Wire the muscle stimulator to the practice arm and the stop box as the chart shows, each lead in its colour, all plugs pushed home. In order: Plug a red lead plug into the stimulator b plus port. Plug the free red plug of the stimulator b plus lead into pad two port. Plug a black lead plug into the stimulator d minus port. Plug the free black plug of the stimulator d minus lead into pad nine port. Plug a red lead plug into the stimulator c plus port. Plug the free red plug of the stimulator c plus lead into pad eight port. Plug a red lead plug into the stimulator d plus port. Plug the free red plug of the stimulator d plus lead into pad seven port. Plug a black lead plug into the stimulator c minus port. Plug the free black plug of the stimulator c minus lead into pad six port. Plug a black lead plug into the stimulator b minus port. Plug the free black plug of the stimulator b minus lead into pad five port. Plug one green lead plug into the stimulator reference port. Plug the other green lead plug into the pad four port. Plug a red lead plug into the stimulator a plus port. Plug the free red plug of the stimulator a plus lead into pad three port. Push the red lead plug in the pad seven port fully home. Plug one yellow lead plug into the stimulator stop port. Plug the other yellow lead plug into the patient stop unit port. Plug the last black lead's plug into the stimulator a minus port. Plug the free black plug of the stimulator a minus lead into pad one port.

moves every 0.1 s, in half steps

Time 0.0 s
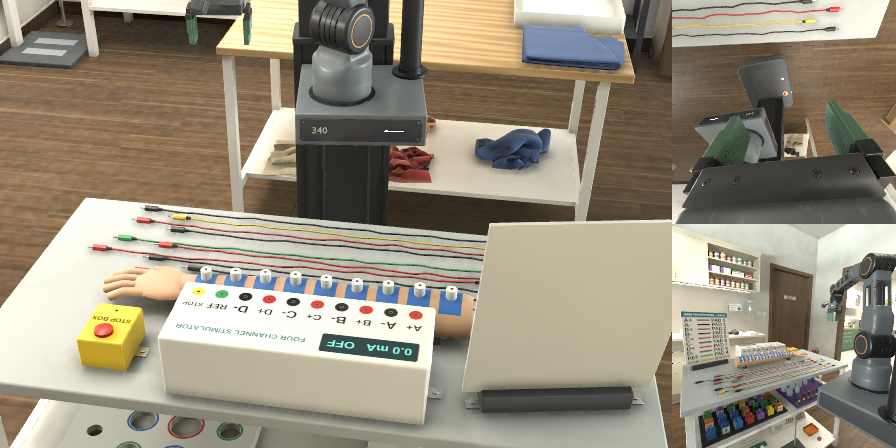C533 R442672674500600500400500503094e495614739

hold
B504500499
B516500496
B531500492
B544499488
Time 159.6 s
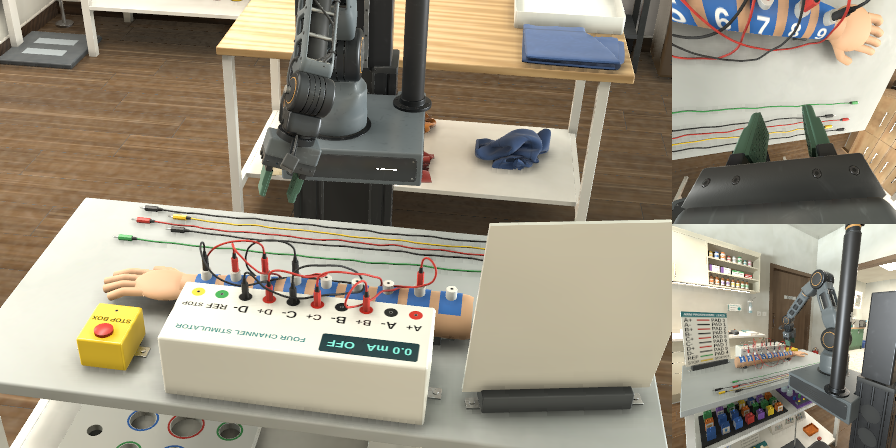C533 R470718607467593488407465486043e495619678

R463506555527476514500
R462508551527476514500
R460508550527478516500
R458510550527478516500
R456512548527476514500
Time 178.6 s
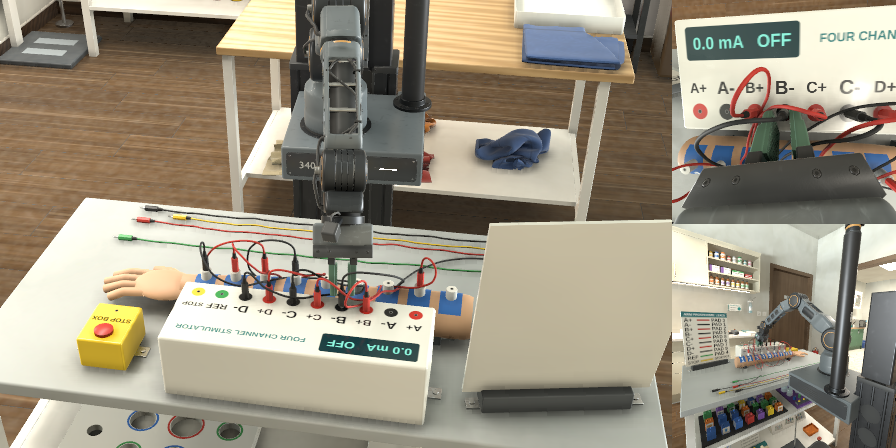C533 R500727543499586449400500502016e500645643

hold
hold
hold
R500500498500500500483
hold
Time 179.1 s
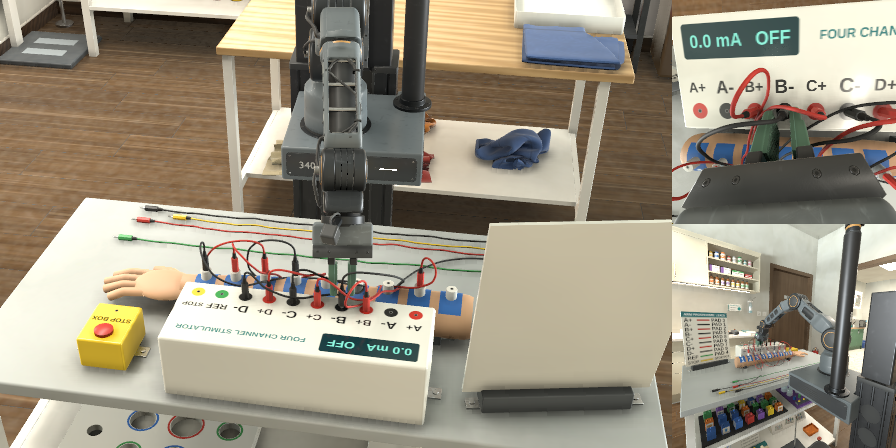C533 R500727543499587451400500502016e500646643

R500500500
hold
hold
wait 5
R500502500
R498508502
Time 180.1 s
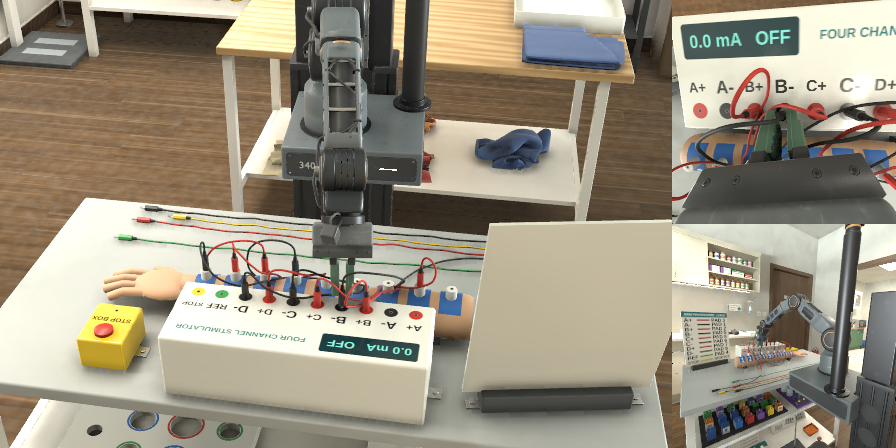C533 R500727543499587451400500502010e500646643

R498514502
R498518502
R500520502
R501520504
R501520504
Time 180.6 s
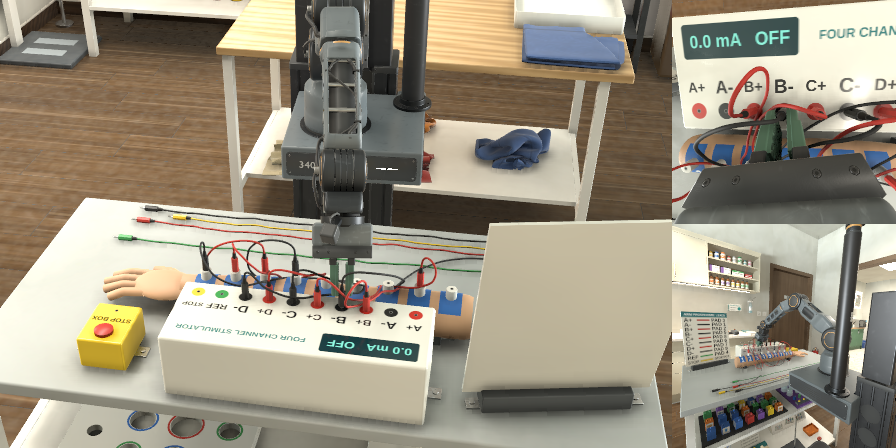C533 R500728543499586450400500502010e500645643

R501522504
hold
R501518504
R501520504
R501522504
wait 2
R500500502
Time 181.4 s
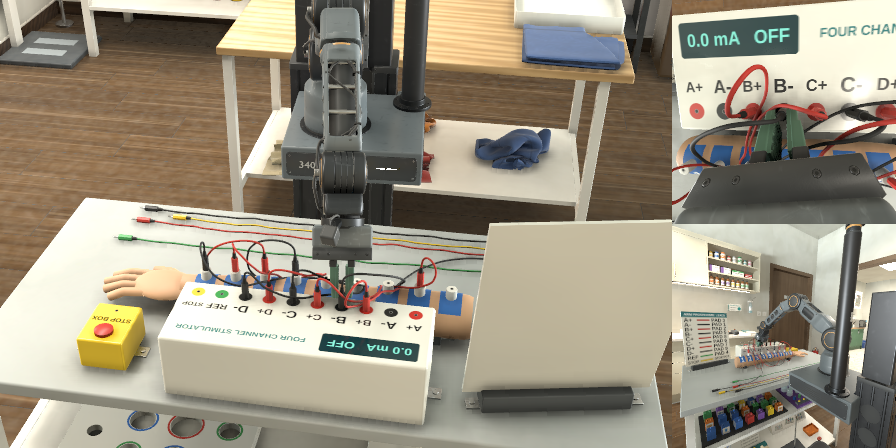C533 R500729543499586449400500502010e500646643

R501496504
hold
hold
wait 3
R500494502
R500492502
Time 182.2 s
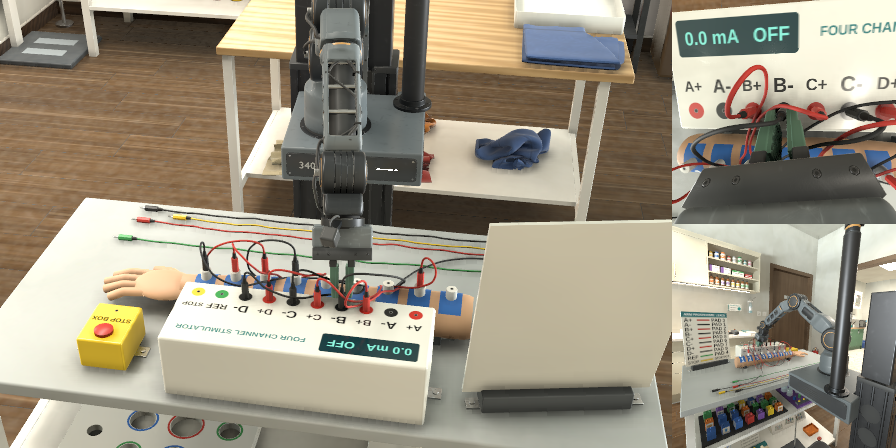C533 R500729544499588452400500502010e500646643

R500490502
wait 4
R500498502500500500500
hold
hold
hold
R500500500
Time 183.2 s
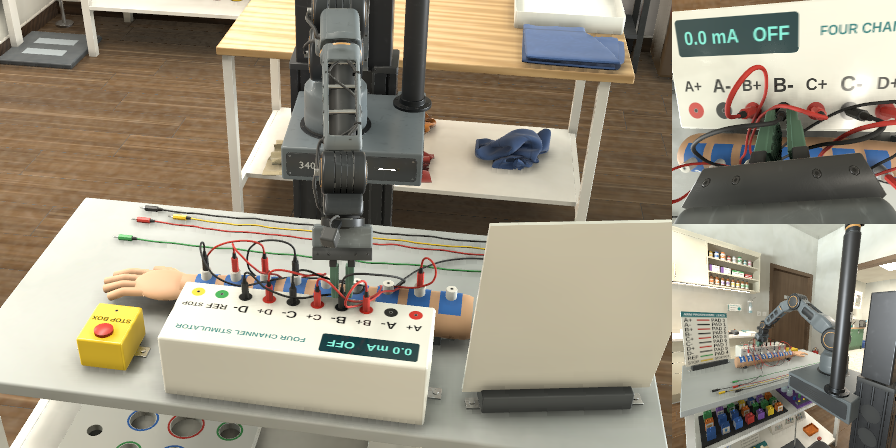C533 R500729544499588452400500502010e500646643

hold
hold
hold
R500500500500500500510
hold
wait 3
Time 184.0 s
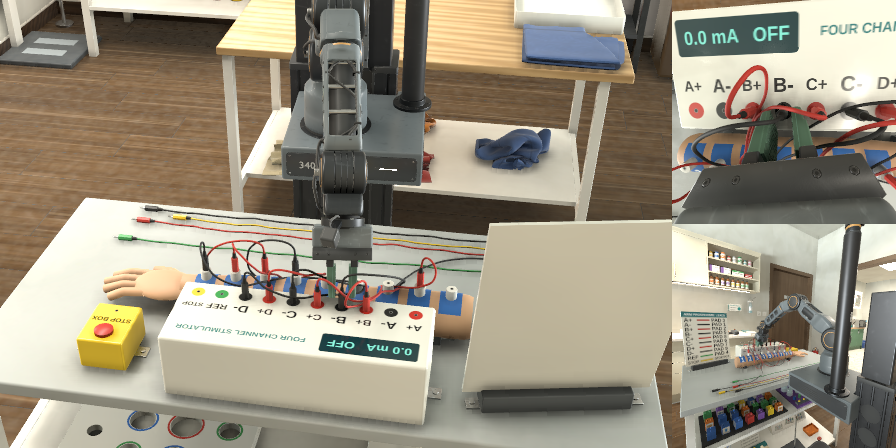C533 R500728544499588452400500502020e500646643

hold
R501494504
R500470514
R503446528502502498500
R514438544508512488500
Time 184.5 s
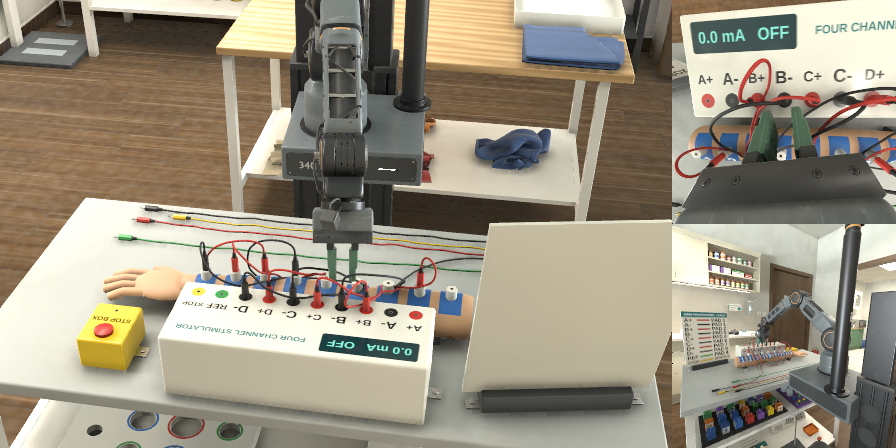C533 R501721548500588453400502504020e500641646

R527444558515520481500
R540456566519524478500
R549468571520524476523
R555482571522524476500
R560490573522524476500
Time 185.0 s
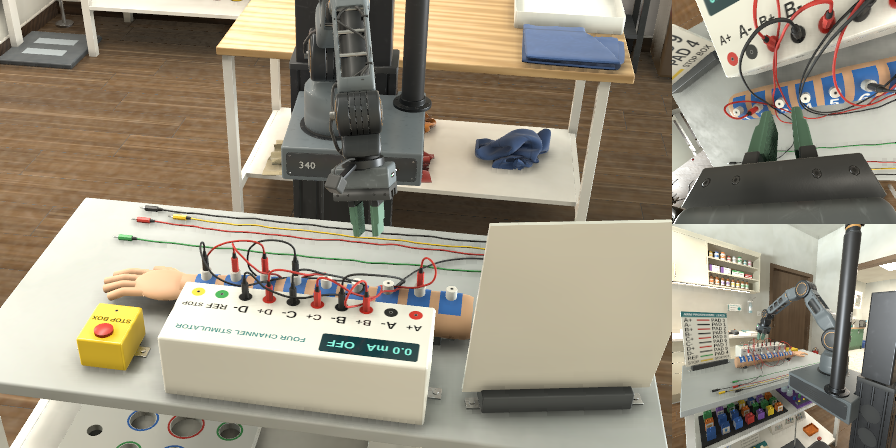C533 R513712566510594468406520527024e502630658

R563496572520524476500
R565500570520524476500
R565504570520526476500
R565506570520524476500
R565504568520524476500
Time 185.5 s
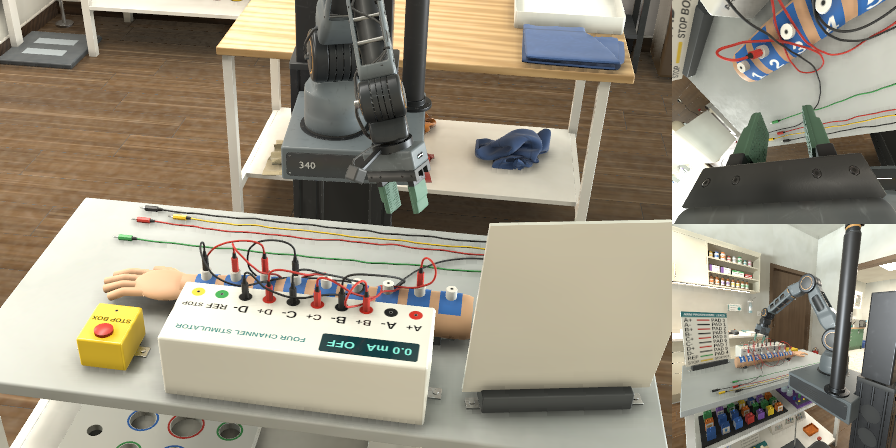C533 R531712585525595480421532552043e505624667

R565504568520524476500
R567506567520524476500
R570508565520524476500
R573510558520524476500
R576512554520524476500
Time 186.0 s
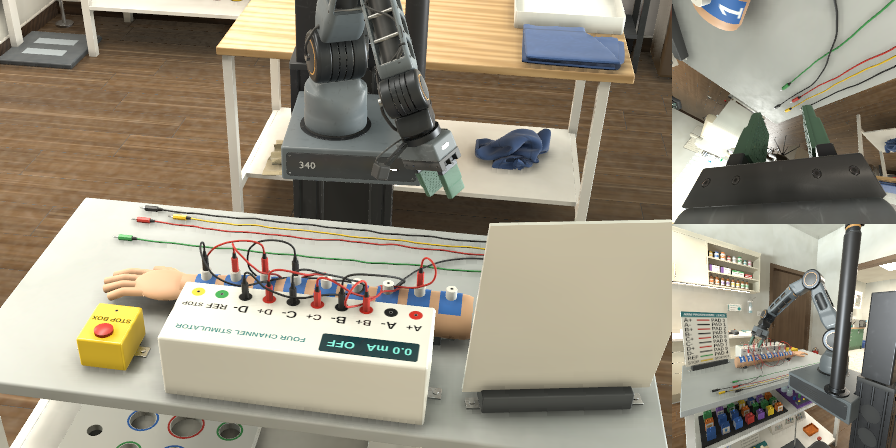C533 R550714602542590489442536573043e508621674

R577516547520524476500
R580520541520524476500
R585524534522524476500
R585526524520524476500
R586530515520524476500
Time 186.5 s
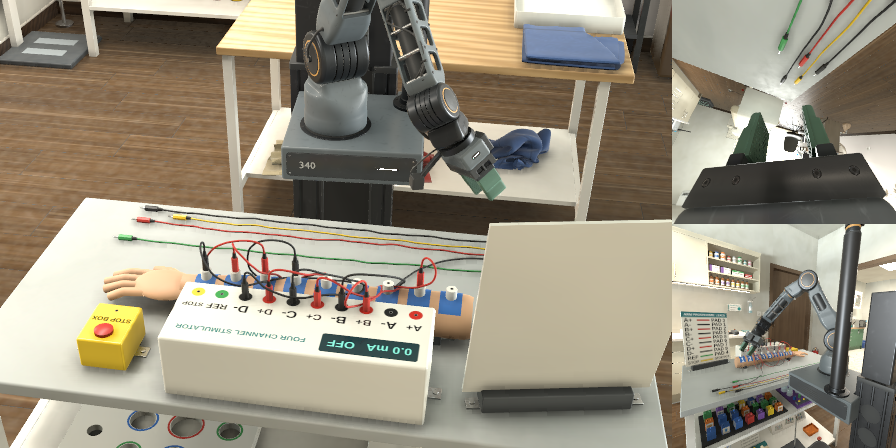C533 R572720611559580494468530590043e514623672

R585532509520524476500
R584534502518526476500
R583538498518526476500
R582542496518524476500
R580546494518524476500
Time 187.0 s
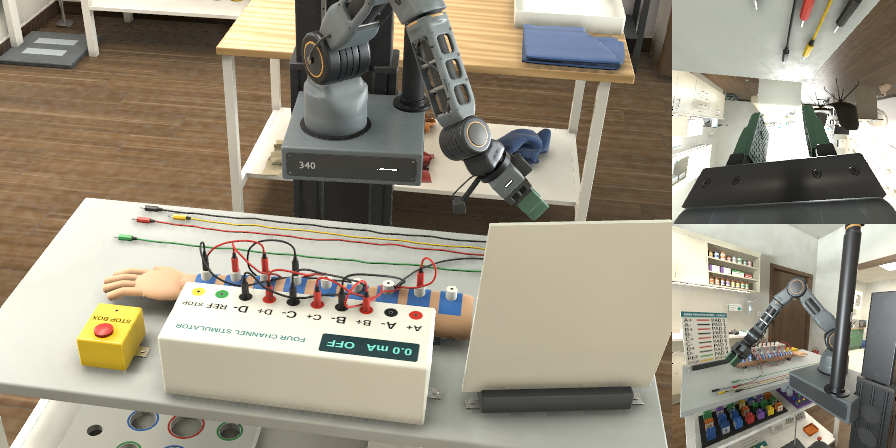C533 R595730611574567493495517598043e526632663

R574550493518524476500
R568554494518524476500
R552554495517522479500
R538552495513518483500
R524542496508512488500
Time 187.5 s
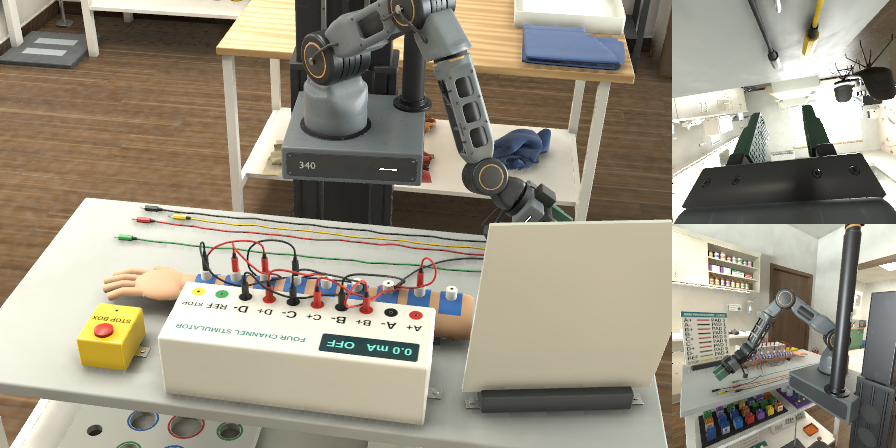C533 R609744610583555487515501599043e537646656

R513532496
R506516497
hold
hold
R498502500
hold
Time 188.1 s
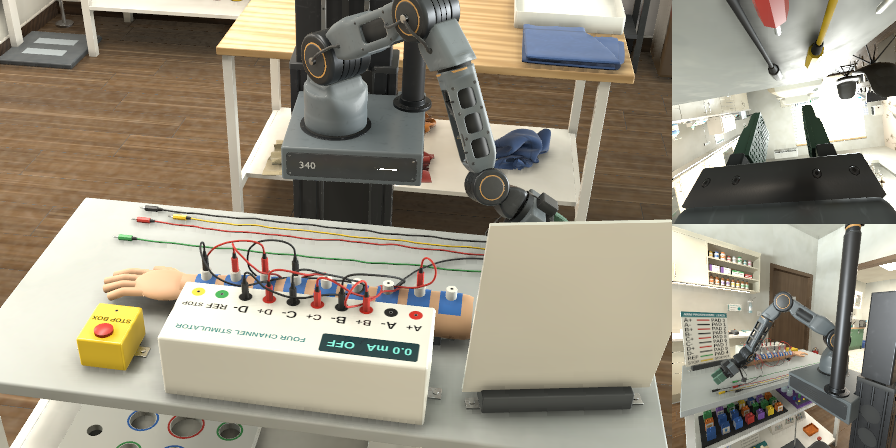C533 R610747610583553486516500599043e540650654

hold
R500502500500500500474
R498514502
R496528503
R496536501
R498538500
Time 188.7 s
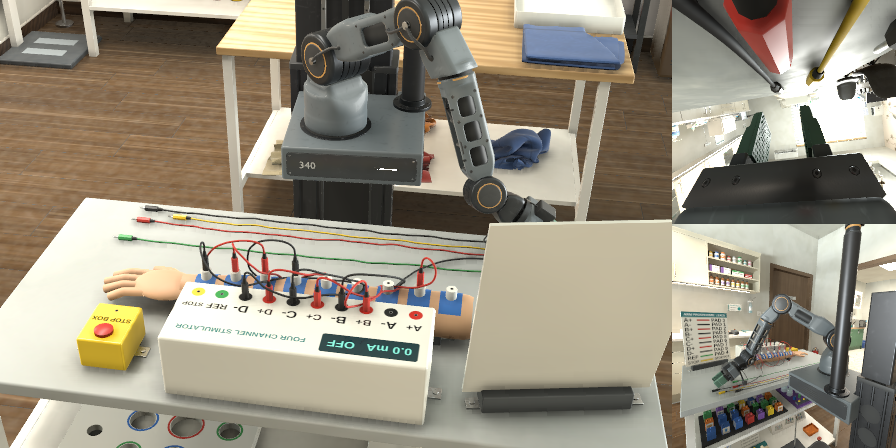C533 R610752610583554486516500599034e541654652

R498530500
R498522500
hold
R500504500
hold
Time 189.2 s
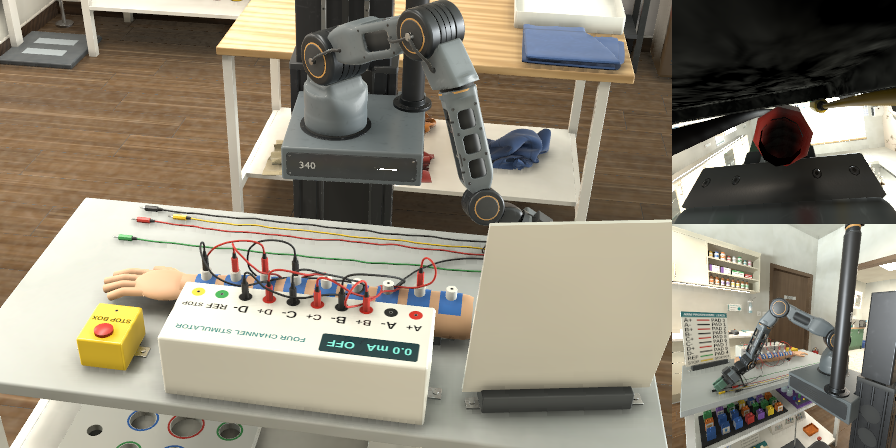C533 R610757610583553486516500599017e542657651

R500500500500500500482
hold
hold
hold
hold
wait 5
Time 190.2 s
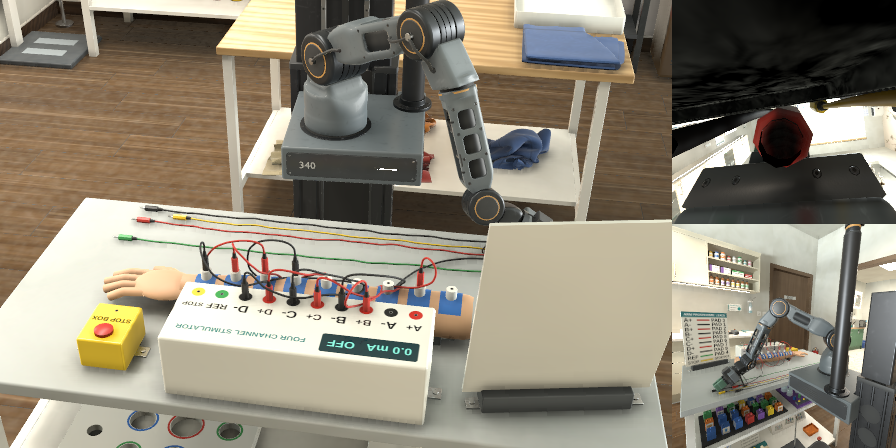C533 R610757610583553486516500599010e542657651

R488480502
R476456504497496505500
R463440507492490514500
R457436508488484522500
R450436505484480527500
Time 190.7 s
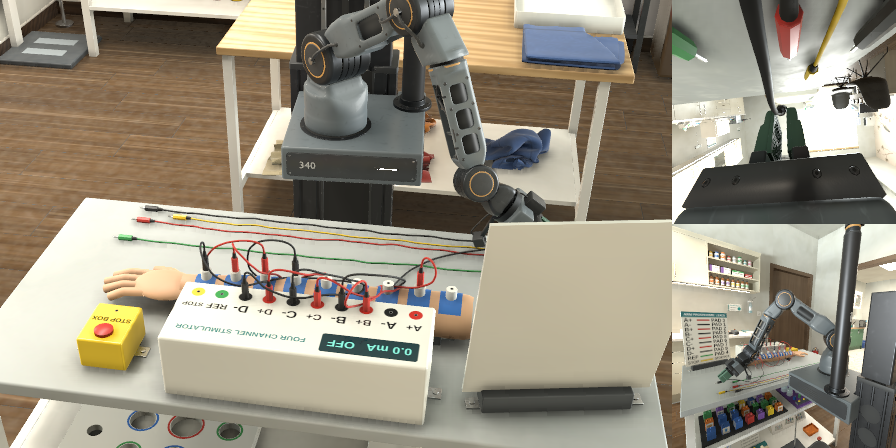C533 R602746611579560488510507599010e536645655

R443436500484478527500
R437442497484480527500
R432448496485480529500
R430452494485480529500
R425456491485480529500
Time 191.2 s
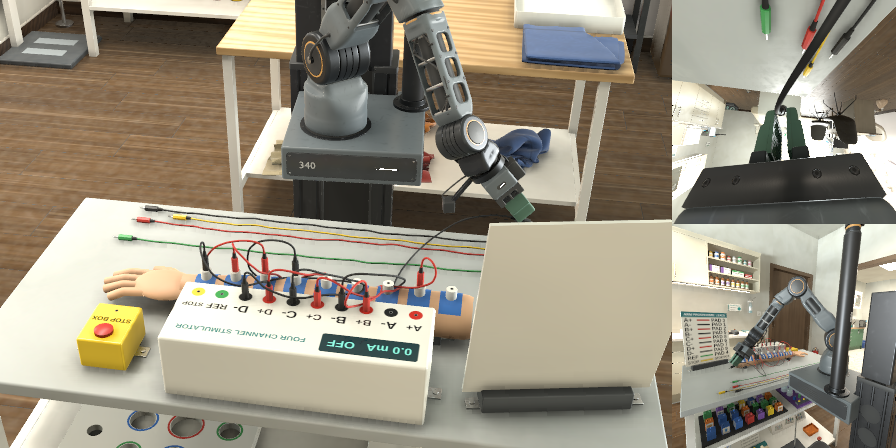C533 R585730611563577491487521597010e524630665

R423460487484480527500
R420464486484480527500
R418468484485480529500
R416470484483480529500
R416472482483480529500
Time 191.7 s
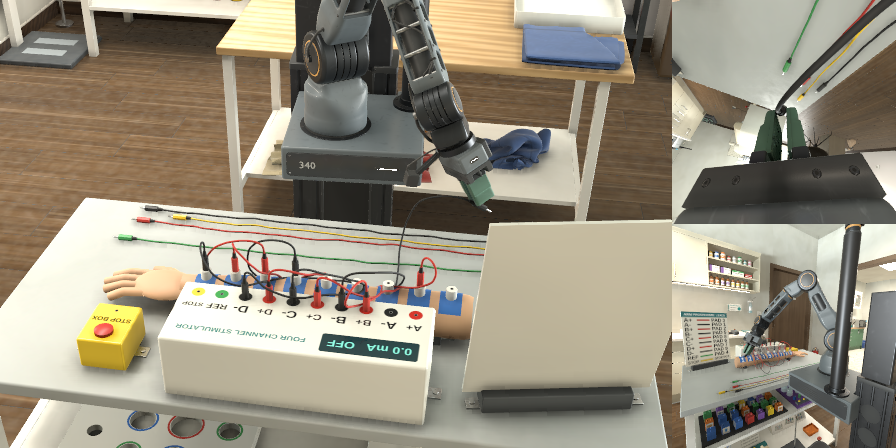C533 R564721607544589488464529588010e514623672

R415474480485480529500
R417476478485480529500
R417478476485478529500
R416480472484480527500
R415480468484480527500
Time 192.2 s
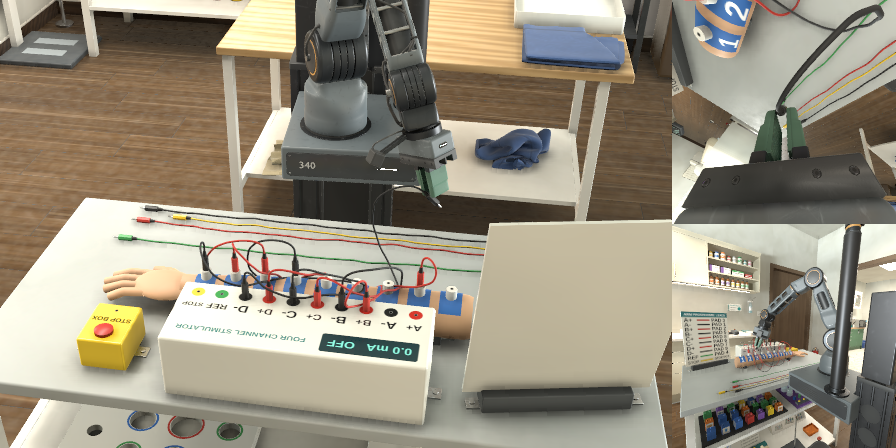C533 R541714601523595481441529575010e508620677

R417482466483480529500
R418486464483480529500
R420490459485480529500
R421494453484480527500
R424498450483480527500
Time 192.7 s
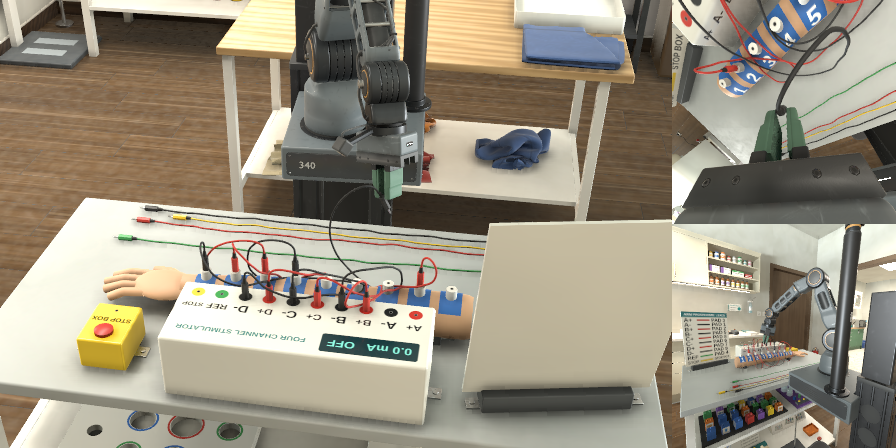C533 R519711591503595469422521558010e504619677

R426502448483480529500
R427508446483480529500
R429518445483480527500
R436532448483480527500
R445542453484482527500
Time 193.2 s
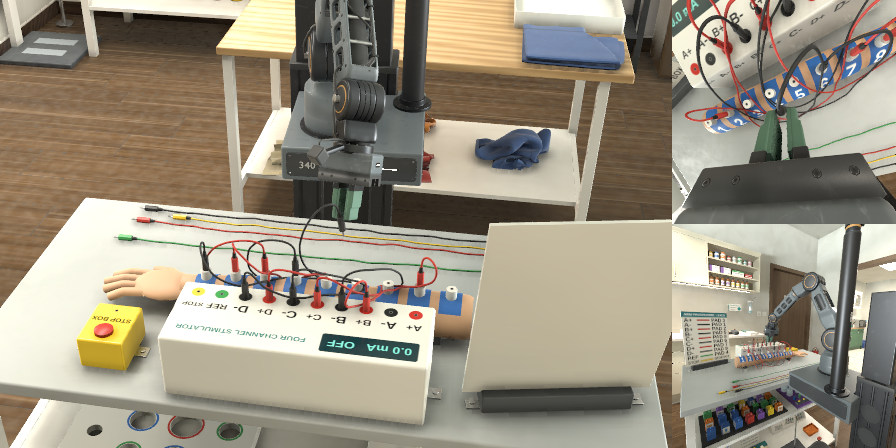C533 R500715577486588454409507540010e501623669

R465550464489488518500
R482550477494492509500
R492538487497496505500
R497524492
R500512498
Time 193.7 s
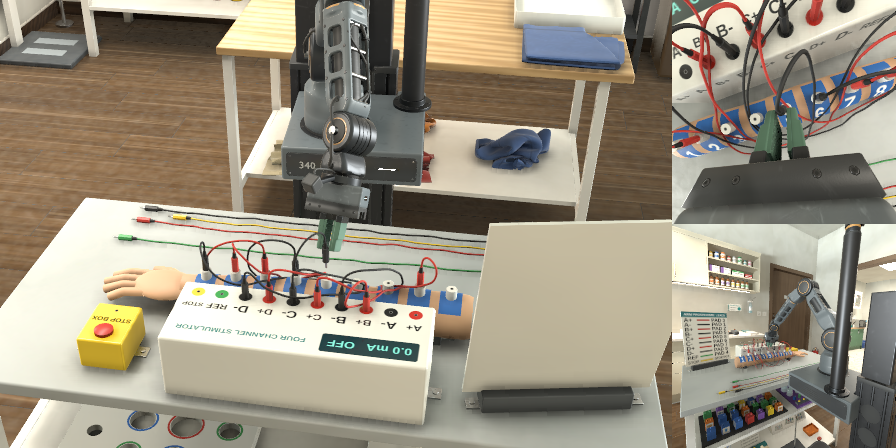C533 R495725571482583448406500534010e501628661

hold
hold
R500500500
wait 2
R500504500
R500508498
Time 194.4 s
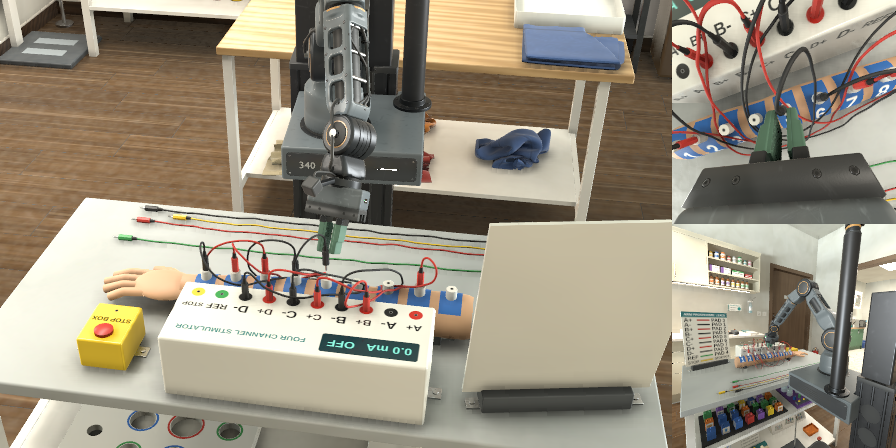C533 R495726571482583448406500534010e501629660

R500510498
R500510498
R500512500
R500512500
R500512500
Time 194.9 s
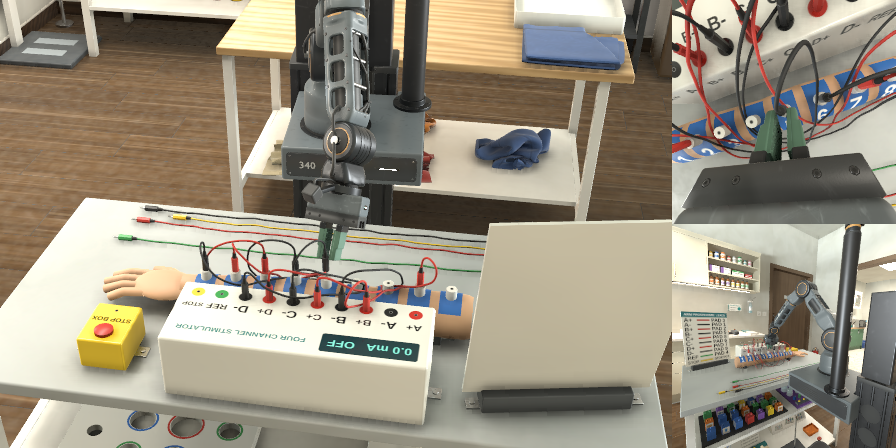C533 R495729570481583448406500534010e501630658

R500510498
R500510498
R500514500
R500518502
R500522502
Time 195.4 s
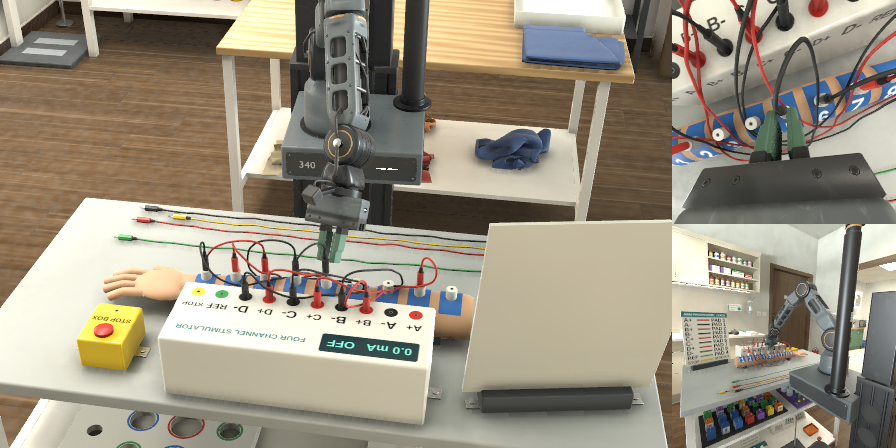C533 R495730570481582446406501534010e501631657

R500528502
R499532504
R500500498500500500500
R500496502504500499500
hold
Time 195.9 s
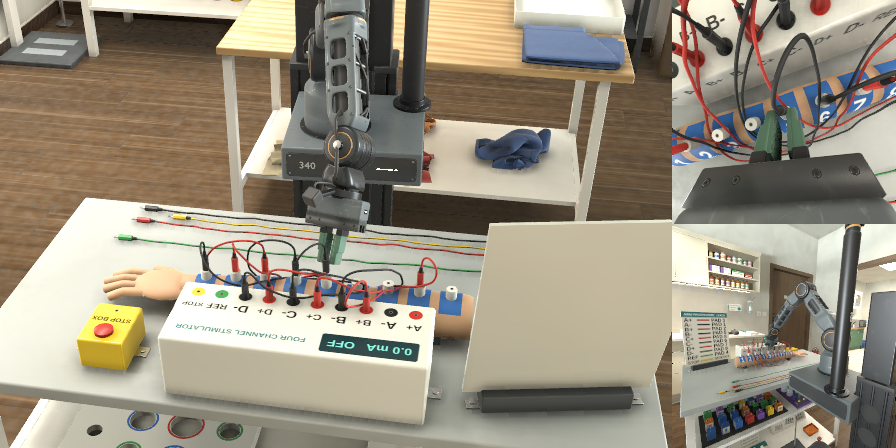C533 R495731570482583447406501534010e501631657

hold
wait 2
R498498502
R498496502502500500500
hold
hold
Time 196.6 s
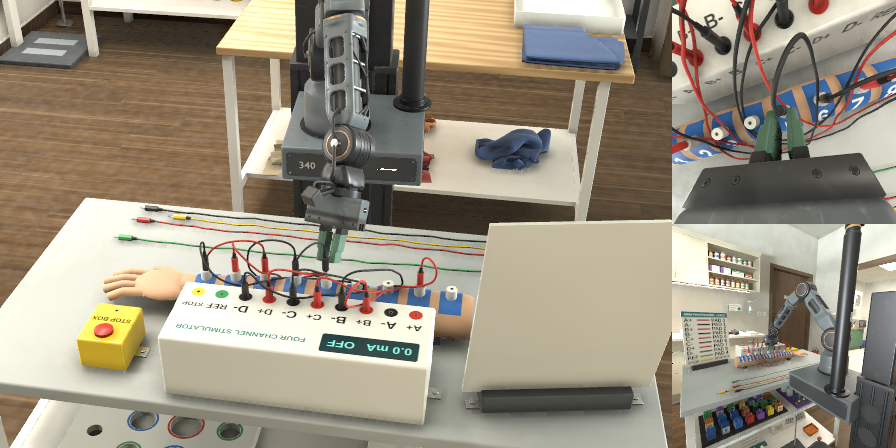C533 R494730570482583448406500534010e501631657

hold
R500492500
R500486500
R500488500
hold
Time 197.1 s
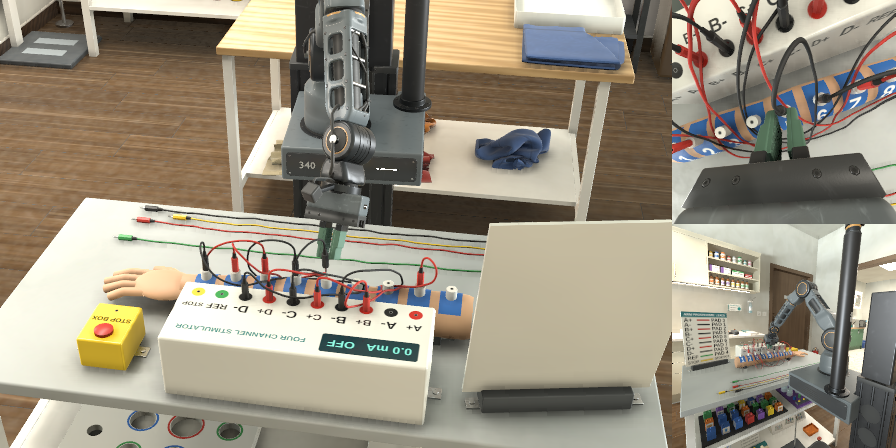C533 R494728570482583448406500534010e501630658

hold
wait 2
R500504500
R500508500
R500510500
R500512500
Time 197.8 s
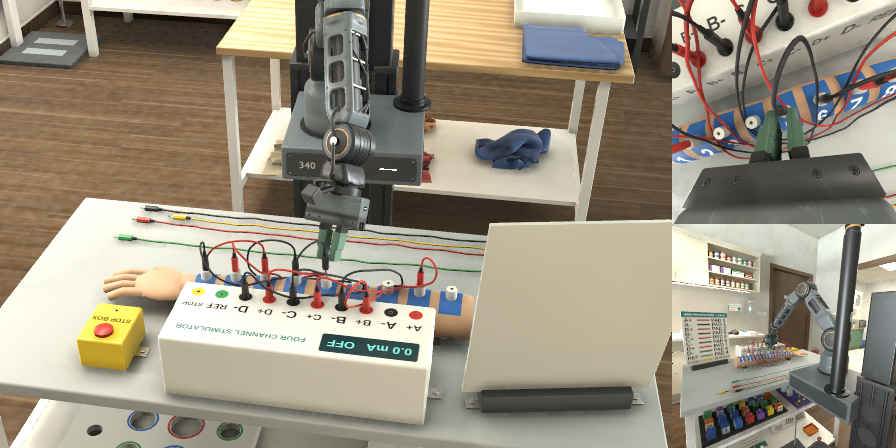C533 R494730570482583448406500534010e501630658

R500512500
R500512500
R500510500
R500512502
R500514500
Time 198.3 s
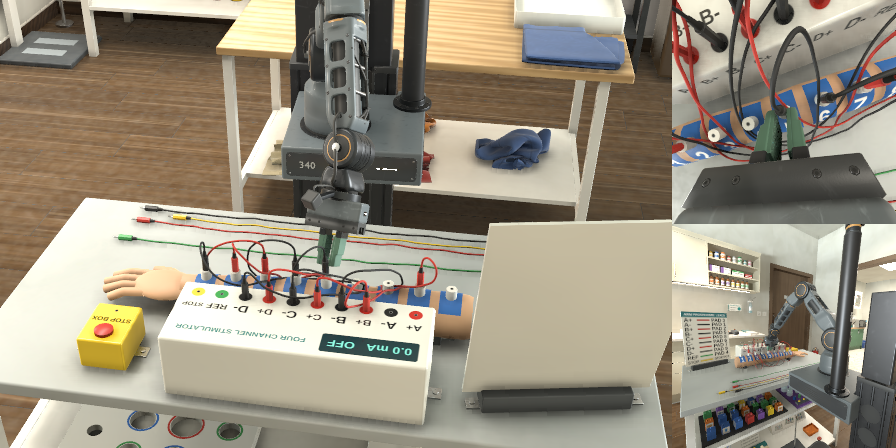C533 R495732570482583448406500534010e501631656

R500516500
R500520502
R500524502
R500528502
R500500498500500500500
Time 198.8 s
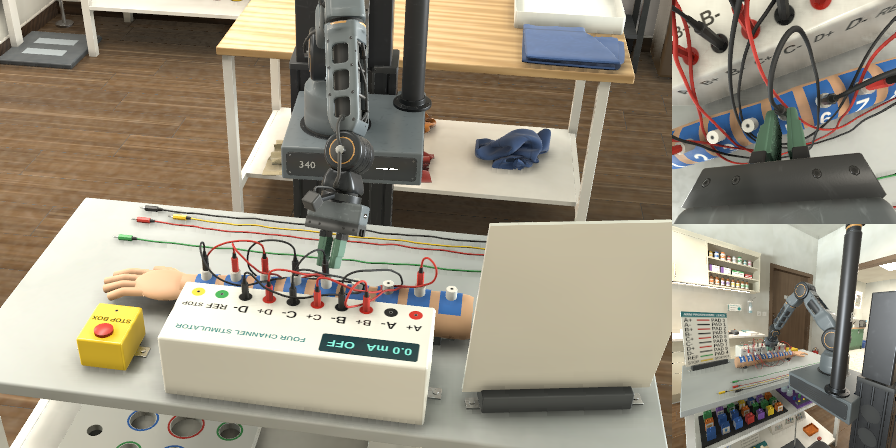C533 R495733570481582446406501534011e501632655

R500498502504500499500
hold
R500498500500500500500
hold
hold
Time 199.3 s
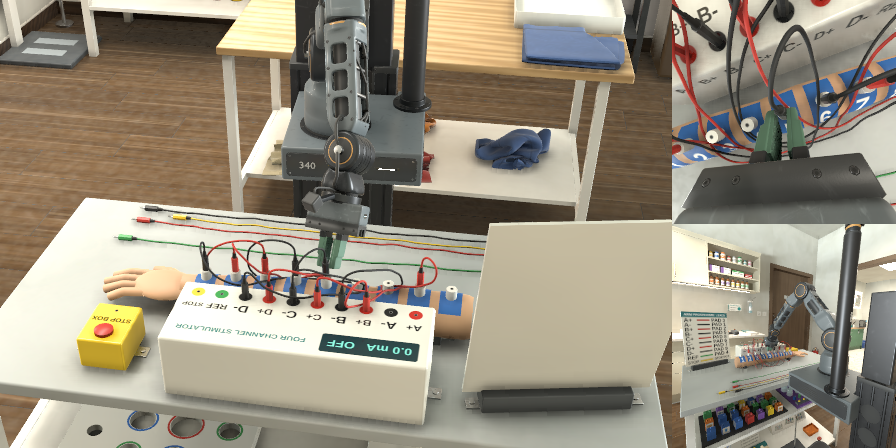C533 R495733570481583447406500534010e501632656

R498496502
R498494502500500500500
hold
hold
hold
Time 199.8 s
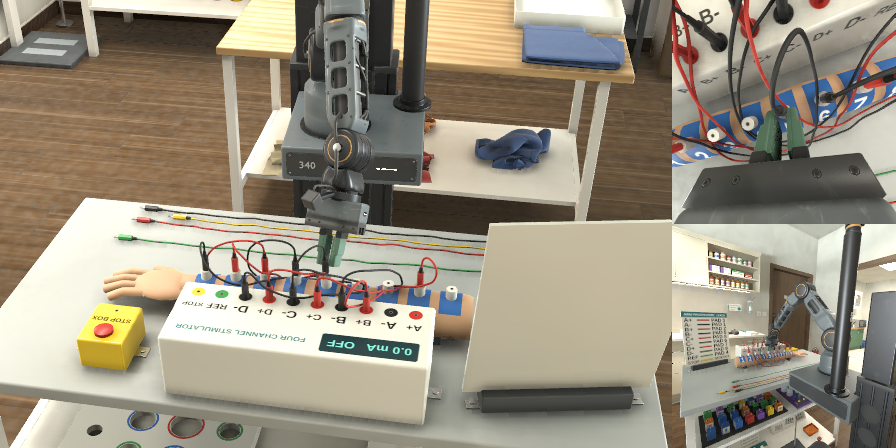C533 R494732570481583447406500534010e501631656

hold
R500502500
R500506500
R500508500
hold
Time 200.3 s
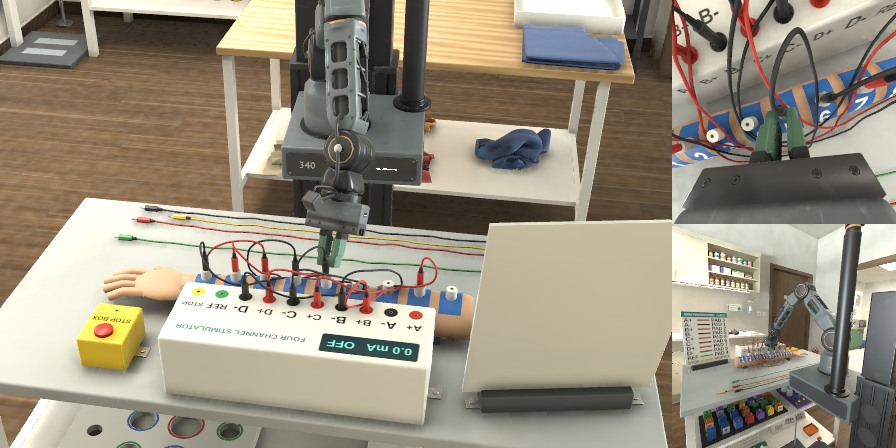C533 R495733570481583447406500534010e501632656

R500506500502500500500
hold
R500508500
R498508500
hold
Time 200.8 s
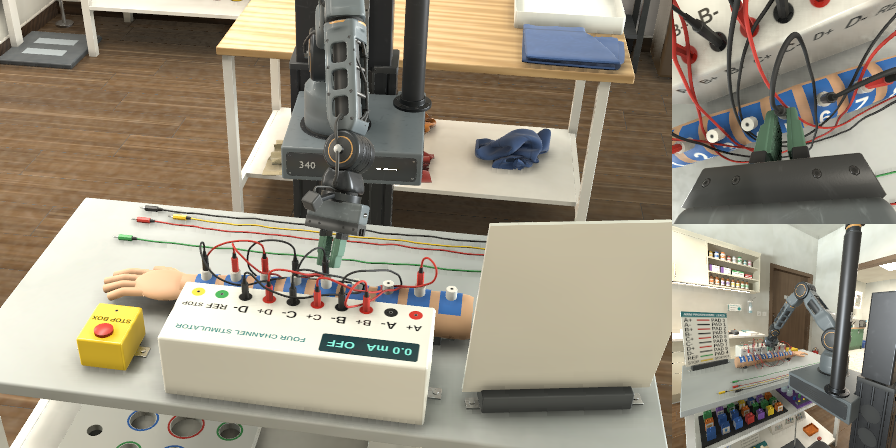C533 R494733570481583447406500534010e501632656

R500508502
hold
hold
hold
R500508502502502500500
hold
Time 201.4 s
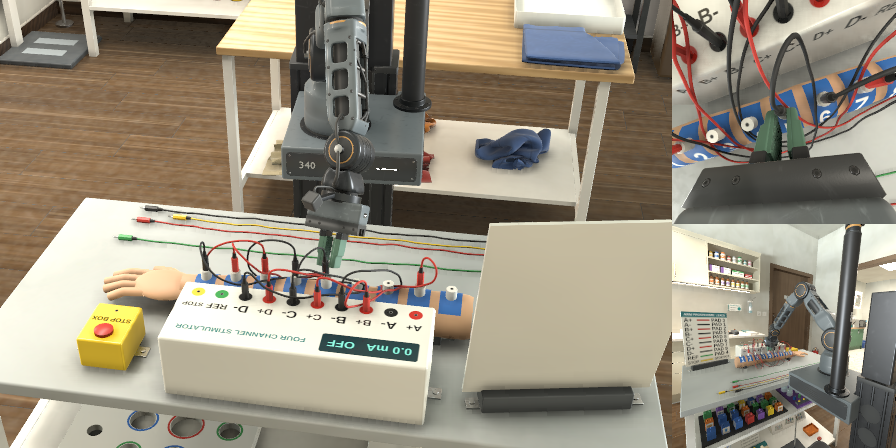C533 R495733570481583447406500535010e501632656

R502510502
hold
R502508500
R500508500
R500508498
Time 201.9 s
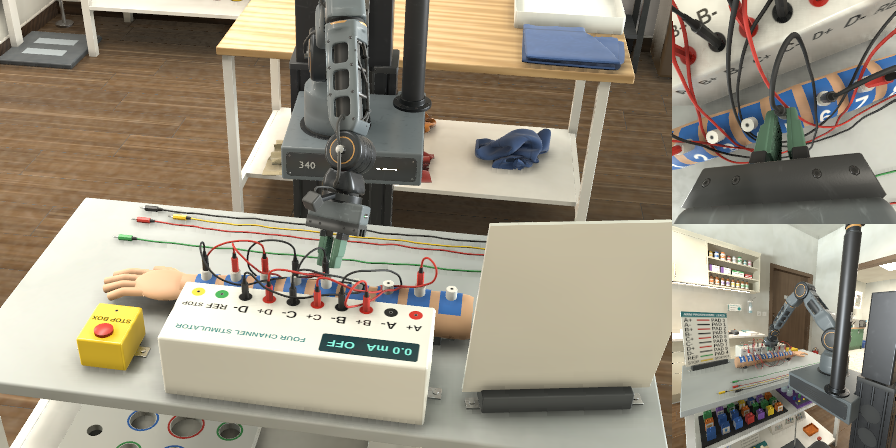C533 R495733570480583447406500535010e501632656

R498508498
hold
R496508501
R494508503
hold
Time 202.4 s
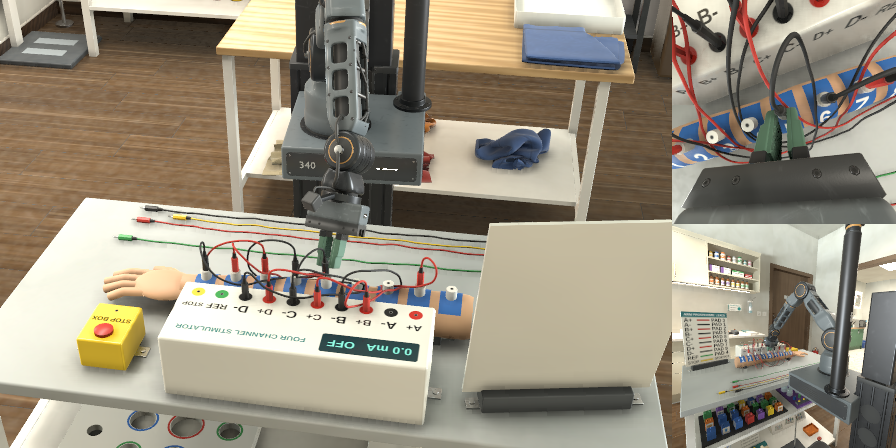C533 R494733570481583447406501534010e501632656

R497508505
R499510504
hold
R498508502
hold
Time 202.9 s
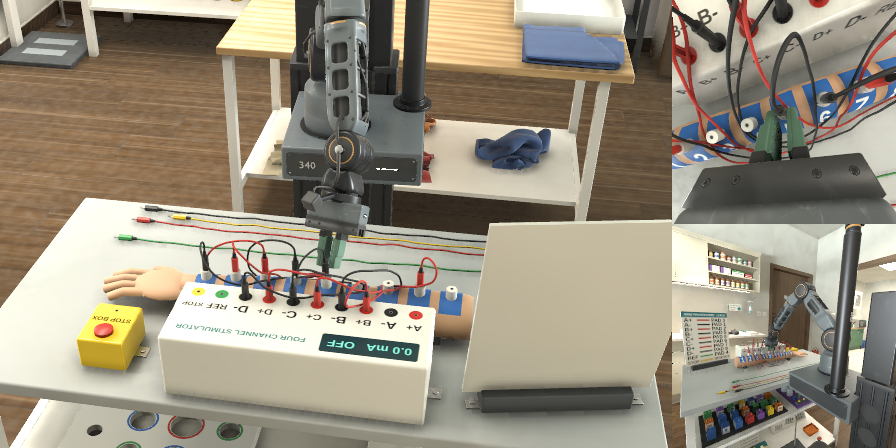C533 R494733570481583447406501534010e501632656

R498510502
R499510504
R499510506
R501508508
hold
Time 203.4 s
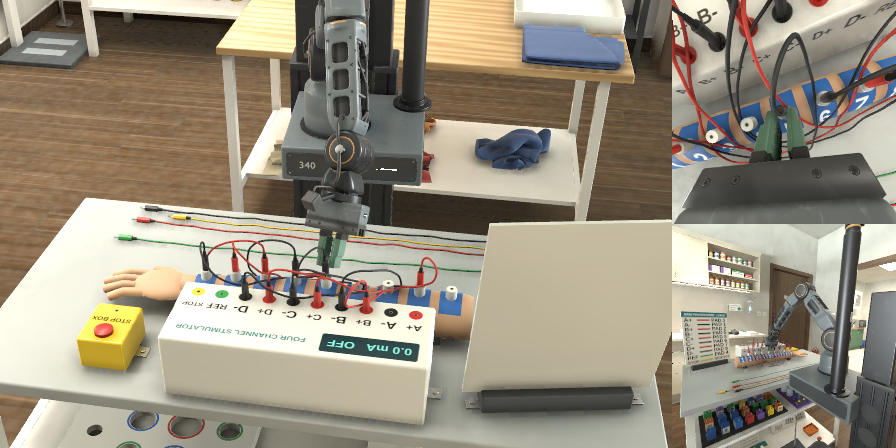C533 R495733570481583447406501535010e501632656

R501510504
R502510502
hold
R500506502
R500508502
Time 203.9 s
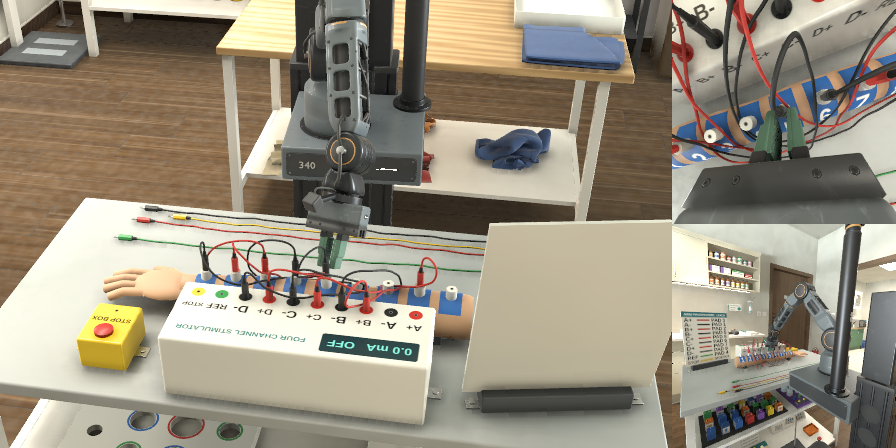C533 R495734571481583447406500535010e501632656

R500510502500500502500
hold
R498512502
R498514502500500500500
R498514500
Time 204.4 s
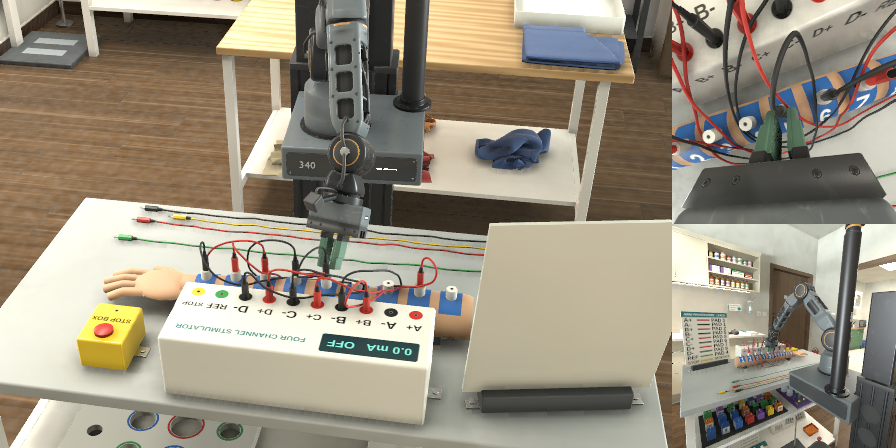C533 R495734571479582446406500535010e502632655

R498516500500500502500
hold
R498516500500502502500
hold
R498518502500500500500
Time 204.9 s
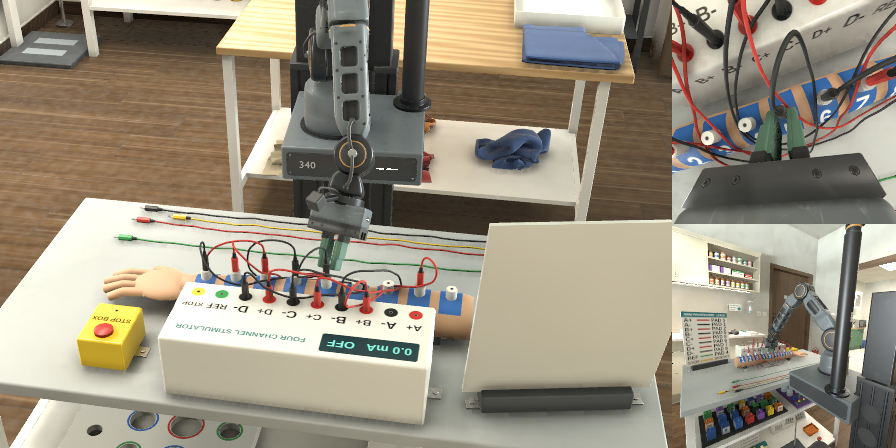C533 R495734570477580444407498535010e502633655

R498518502500500500500
R498518502500500502500
R498516500500500502500
R498510500
R498512500500502500500
